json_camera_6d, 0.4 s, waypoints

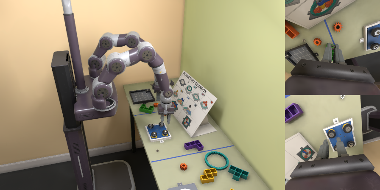R 141 166 1478, 1 85 52, -100 4 -5, 28. L 118 27 1707, 1 85 53, -30 51 -81, 12. Base. Camera 1040, -2 -85 -52
{"right": {"position": [0.141, 0.166, 1.478], "rotation": [0.065, 0.521, -0.851, -0.998, 0.042, -0.050], "gripper": 0.028}, "left": {"position": [0.118, 0.027, 1.707], "rotation": [0.953, 0.150, -0.264, -0.303, 0.506, -0.807], "gripper": 0.012}, "base": [0.000, 0.000, 0.000]}

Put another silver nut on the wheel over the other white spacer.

{"right": {"position": [0.141, 0.164, 1.481], "rotation": [0.065, 0.518, -0.853, -0.998, 0.042, -0.050], "gripper": 0.028}, "left": {"position": [0.118, 0.026, 1.710], "rotation": [0.953, 0.149, -0.264, -0.303, 0.505, -0.808], "gripper": 0.000}, "base": [-0.004, -0.020, 0.000]}
